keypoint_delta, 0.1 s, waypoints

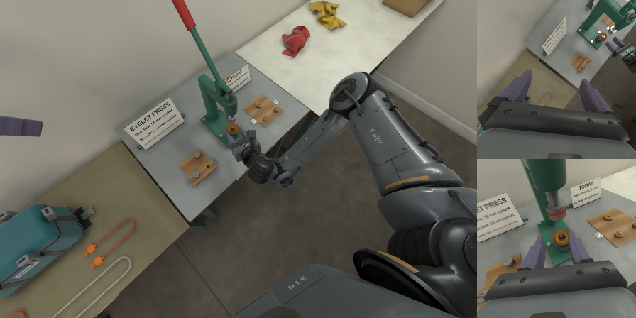R -12 627 348, -39 40 83, 91 1 42, 47. L -417 280 183, 13 91 40, 95 -1 -30, 94. Base. Camera 750, 0 93 36, 100 0 0

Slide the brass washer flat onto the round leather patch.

R499510515495485501484485501 L500499501501500500501500500 B500500500
